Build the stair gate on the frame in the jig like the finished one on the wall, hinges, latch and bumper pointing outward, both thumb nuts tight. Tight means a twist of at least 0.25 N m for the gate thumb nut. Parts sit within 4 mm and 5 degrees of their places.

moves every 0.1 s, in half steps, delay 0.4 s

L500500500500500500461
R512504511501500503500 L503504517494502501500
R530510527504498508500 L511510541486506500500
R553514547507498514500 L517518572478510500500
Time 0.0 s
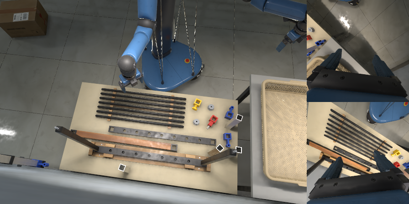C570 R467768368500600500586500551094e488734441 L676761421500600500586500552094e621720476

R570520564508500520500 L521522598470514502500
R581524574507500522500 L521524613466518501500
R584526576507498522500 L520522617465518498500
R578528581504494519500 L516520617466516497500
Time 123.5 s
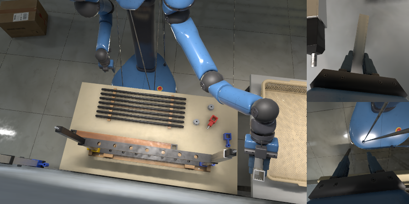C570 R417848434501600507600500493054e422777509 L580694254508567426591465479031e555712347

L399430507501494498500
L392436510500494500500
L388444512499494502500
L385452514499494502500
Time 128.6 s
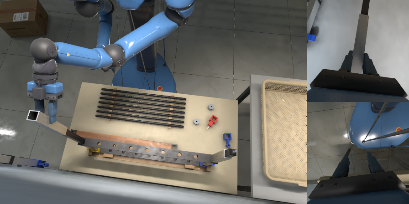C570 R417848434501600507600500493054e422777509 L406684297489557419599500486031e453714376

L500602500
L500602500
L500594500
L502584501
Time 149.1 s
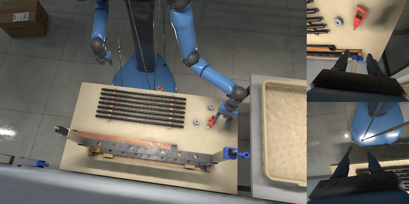C570 R417822434501600507600500493054e422751509 L590814329474586457589505455053e549767411

L507540533486506500500
L503520517
L501506506498502499500
hold
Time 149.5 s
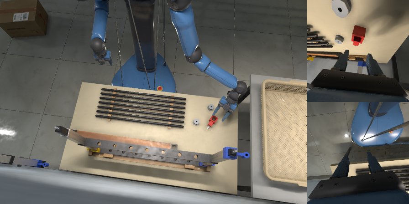C570 R417822434501600507600500493054e422751509 L594833342459573445582503443053e553767415

hold
L492520490503500499500
L485540483
L487542484
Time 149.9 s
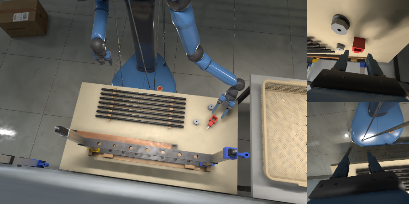C570 R417822434501600507600500493054e422751509 L594837346458570443581500441053e554767416

L490534486500502500500
L491530489
L494526491
L496514495
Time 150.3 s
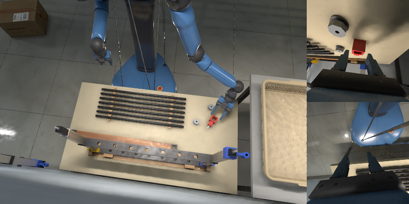C570 R417822434501600507600500493054e422751509 L592842343458571443580500441053e556766413

hold
hold
L499500502500500500460
L500500500500500500460
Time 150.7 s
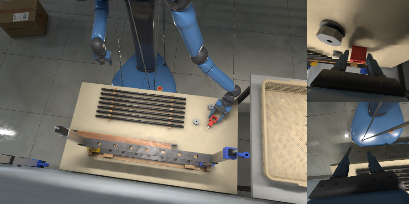C570 R417822434501600507600500493054e422751509 L591849341457571444580500440053e560763410

L500500500500500500460
L500498500500500500460
L500500500500500500490
L500500500500500500490
L500500500500500500490
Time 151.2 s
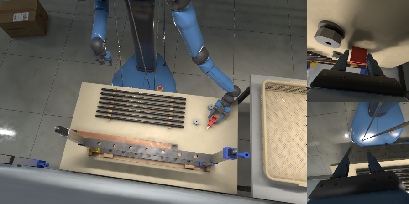C570 R417822434501600507600500493054e422751509 L591849341458571444580500440042e559763410

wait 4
L500478500
L500454500
L496438499
L488428497499502502500
L462424484496508507500
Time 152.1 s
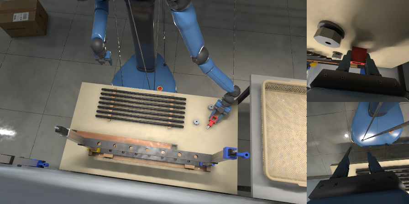C570 R417822434501600507600500493054e422751509 L591848341458571444580500440040e558764411

L435422471492516509500
L417420461491522511500
L410416459491524511500
L405414458489526509500
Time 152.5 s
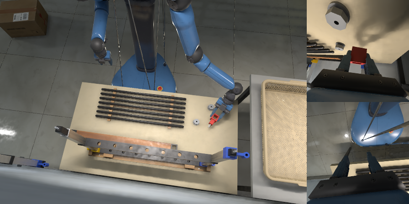C570 R417822434501600507600500493054e422751509 L589834340457571444579501439040e550768415

L405412458490528508500
L406412461491528506500
L408412462491528506500
L409414463491528506500
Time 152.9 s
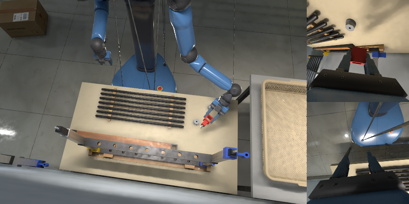C570 R417822434501600507600500493054e422751509 L570816331443564448568501427040e544770415

L409412463492528504500
L408410465492528502500
L409412467492526502500
L409412467492526502500
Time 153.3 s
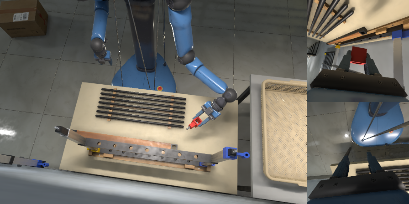C570 R417822434501600507600500493054e422751509 L549796323431558458551498414040e541769410

L410412469493524500500
L409412470494524498500
L409414470494522498500
L410414473493520500500
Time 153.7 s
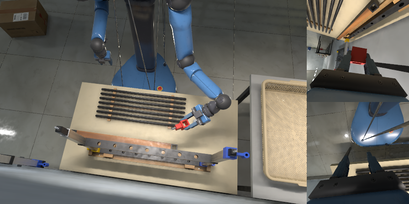C570 R417822434501600507600500493054e422751509 L529777315423556470532493406039e540766400

L409414475493520500500
L409414475494518498500
L407414476496516499500
L408414479496516499500
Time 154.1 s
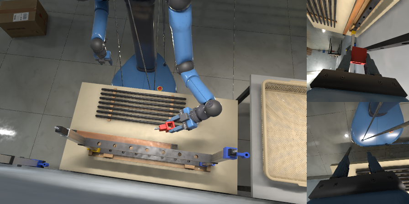C570 R417822434501600507600500493054e422751509 L508758308419556481515488402039e536760387

L407414481497514498500
L407414481497512498500
L407414484497510501500
L406414485497510501500
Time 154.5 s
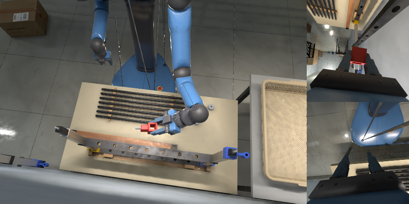C570 R417822434501600507600500493054e422751509 L487739303418556490501484401039e529750372

L405416487498508499500
L404416489501506498500
L403418490501506498500
L401420494502506497500
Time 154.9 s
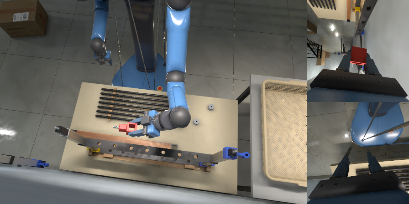C570 R417822434501600507600500493054e422751509 L466719299418557497491482402039e518736360

L398422494505504496500
L395430495506500494500
L393440498508498491500
L392458500511498488500
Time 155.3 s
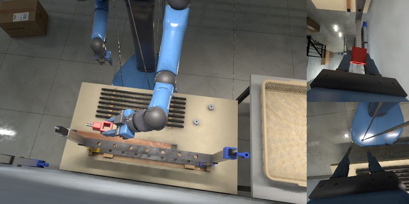C570 R417822434501600507600500493054e422751509 L444701296419559502485483403039e504718352

L398480501513496485500
L424504502511494483500
L455516503509494487500
L483514500504496493500
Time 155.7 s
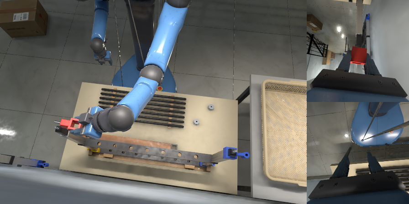C570 R417822434501600507600500493054e422751509 L420687296423563507483491402039e488695350

hold
L502502497
hold
L500500500
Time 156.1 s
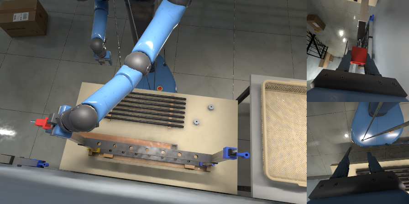C570 R417822434501600507600500493054e422751509 L405687297430571511486500401039e481682353

L502502501
L502518501500502500500
L501536498500504500500
L501538498
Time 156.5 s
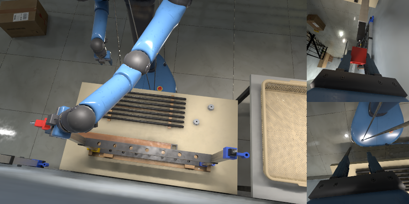C570 R417822434501600507600500493054e422751509 L406688296430571510486500401039e481682353

L500534500
L500526500
L501522503
L502520501
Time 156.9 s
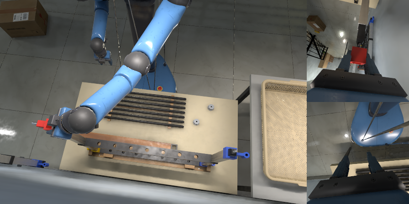C570 R417822434501600507600500493054e422751509 L406693296430571511484500401039e481686353

L500524500
L500532500
L502540501
L500542500
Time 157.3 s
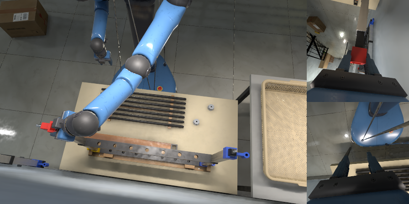C570 R417822434501600507600500493054e422751509 L405699296430571511484500401039e481692353

L501538498
L502528501
L502522501
L500512500
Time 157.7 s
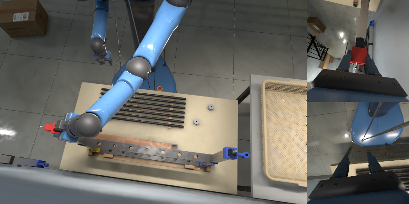C570 R417822434501600507600500493054e422751509 L405707296430571511484500401039e482698354

hold
L502500501
hold
L500500500500500500514
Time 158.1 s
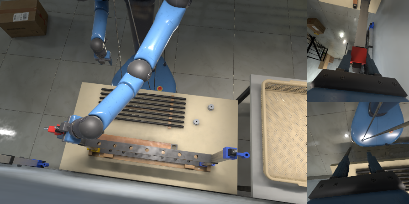C570 R417822434501600507600500493054e422751509 L405713296430571511484500401039e482701355

hold
hold
hold
hold
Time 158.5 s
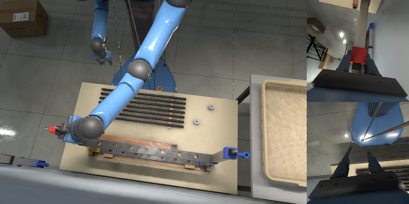C570 R417822434501600507600500493054e422751509 L405713296430571511484500401039e482702355

hold
L504496501
L517478497
L529456496
L538444494
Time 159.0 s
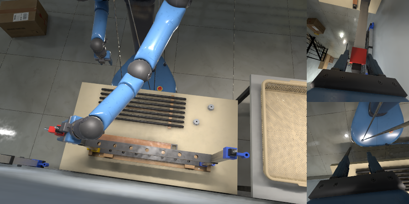C570 R417822434501600507600500493054e422751509 L405713296430571511484500401053e482701355

L541450496498502499468
L538484504
L533526515497500498500
L533566527495498497500
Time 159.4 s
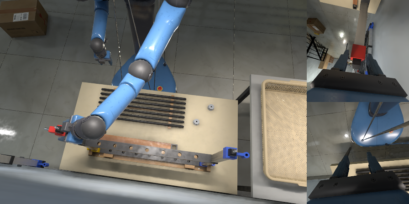C570 R417822434501600507600500493054e422751509 L410707295430571511484500401053e484699353

L533590537493498496500
L533602548493498493500
L534602557494496491500
L534600564496494492500
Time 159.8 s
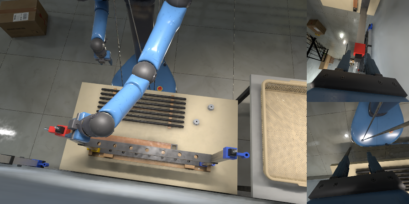C570 R417822434501600507600500493054e422751509 L419710298432572509485497401021e488710354

L536596568497494491500
L537594571498494489500
L537592573499494487500
L538590576497492486500
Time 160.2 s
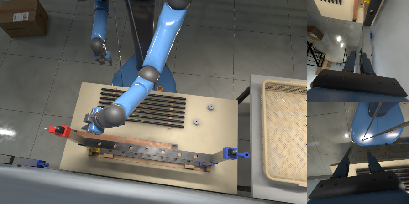C570 R417822434501600507600500493054e422751509 L426730308435576503487493401021e493736366

L538588576498490484500
L540588577502490482500
L542588577503492481500
L541592576506492477500
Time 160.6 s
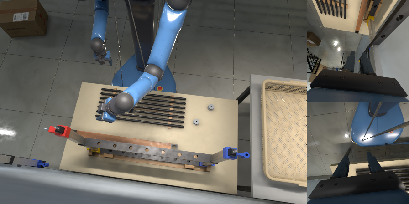C570 R417822434501600507600500493054e422751509 L434751324442581498492492401021e499755384

L540594573505492475500
L540596573505494472500
L539598572507496468500
L538598569507498468500
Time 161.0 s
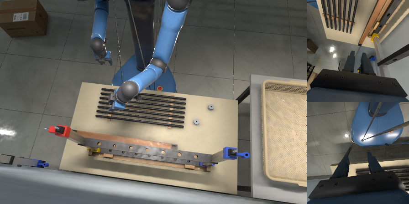C570 R417822434501600507600500493054e422751509 L444771342454589495499493400021e506766403

L537600566506500466500
L536602565506502466500
L536600565505506465500
L536600565503510463500
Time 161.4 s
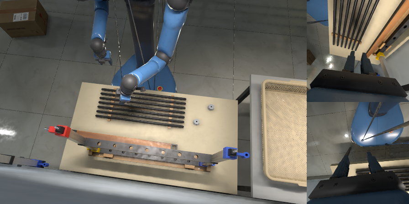C570 R417822434501600507600500493054e422751509 L452793358475597497502498400021e512771418

L534598564502512465500
L530592563500514468500
L522584561496516473500
L512562547495514482500
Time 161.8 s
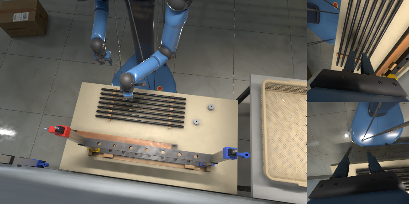C570 R417822434501600507600500493054e422751509 L461816373502600501499501400021e517773426

L505542532497510491500
L499520516
hold
hold
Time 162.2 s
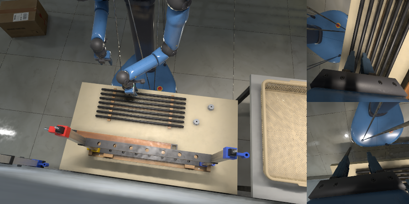C570 R417822434501600507600500493054e422751509 L466836386525597498488501401021e520773430

L500500500500500500500
L500502500
L499518502
L496534502
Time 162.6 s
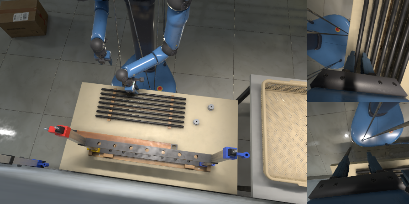C570 R417822434501600507600500493054e422751509 L467839389527596496485500401021e520773430

L497538501
L500532500
L502528501
L500524500
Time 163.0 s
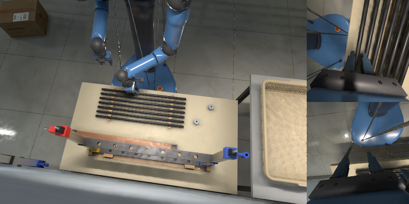C570 R417822434501600507600500493054e422751509 L466844390528596496485500401021e519773430

L500514500
L500504500
hold
L500500500500500500478
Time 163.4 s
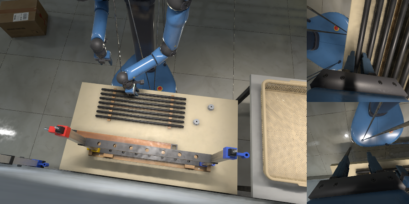C570 R417822434501600507600500493054e422751509 L466850390528596496485500401021e518773429

hold
hold
hold
hold
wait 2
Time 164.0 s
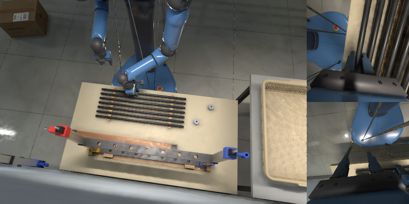C570 R417822434501600507600500493054e422751509 L466851390528596496485500401021e518773429

hold
L500470500
L498440499499498502500
L496422492499496504500
L495412482499492509500
L487408465496484517500
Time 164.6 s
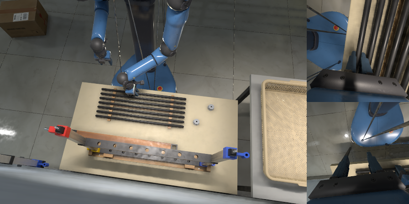C570 R417822434501600507600500493054e422751509 L466850390528596496485500401015e518773429

L480410451492478523500
L477414441491476528500
L479416438490476529500
L480414436488474528500
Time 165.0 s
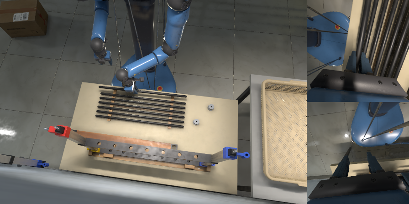C570 R417822434501600507600500493054e422751509 L465832387521598496490498400015e521773430

L481412434488476528500
L480408433488476528500
L481406432488476528500
L482402430488478528500
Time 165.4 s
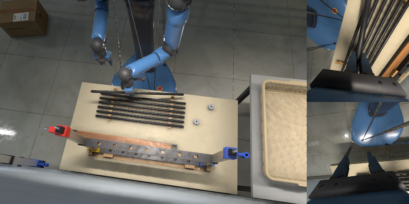C570 R417822434501600507600500493054e422751509 L460813373500600491511491401015e519773428

L482396430485478529500
L479392431485478529500
L479390431488478528500
L478388432488480528500
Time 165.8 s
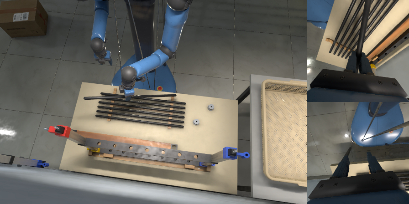C570 R417822434501600507600500493054e422751509 L456792358480596481532488406015e514772421

L476386436487482527500
L476384438487484527500
L474384442489486527500
L473382443489486527500
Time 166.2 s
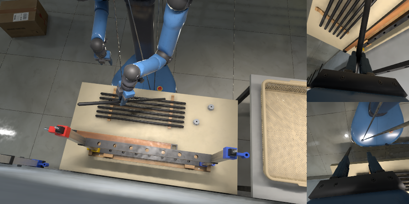C570 R417822434501600507600500493054e422751509 L451765341462586465552489416015e507769409

L471382447488486525500
L470380448489486524500
L470380448489488524500
L470380448486488524500
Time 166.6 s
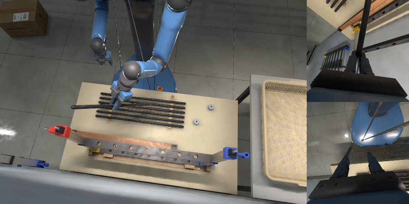C570 R417822434501600507600500493054e422751509 L446742329451575454563493422015e500761394

L470380448486486524500
L467382444484486523500
L466388439482486524500
L465408431478484522500
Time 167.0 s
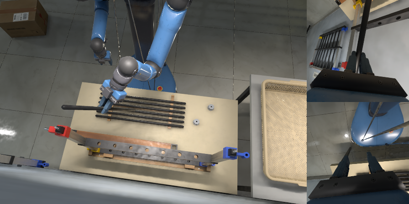C570 R417822434501600507600500493054e422751509 L439715317444560443571500430015e491749380

L465434426476482515500
L472468438478486507500
L480494458484490502500
L490506479491496499500
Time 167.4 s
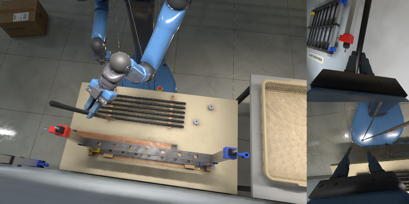C570 R417822434501600507600500493054e422751509 L432690303441541430578505438015e484737372

hold
hold
L501500503
hold
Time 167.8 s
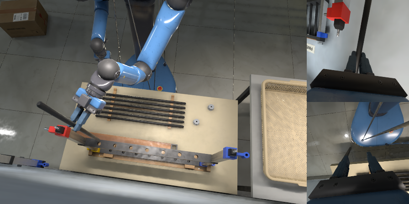C570 R417822434501600507600500493054e422751509 L426684291447528420583501445015e482735372

hold
hold
hold
hold
L499508502500498500500
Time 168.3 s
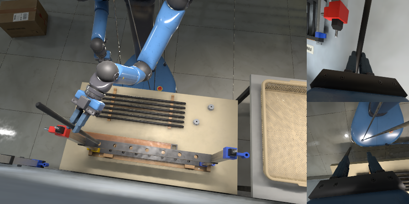C570 R417822434501600507600500493054e422751509 L426684291447528420583500445015e482736373

L498518503
L499522502
L500520500
L500522500
L502522501
L502528501
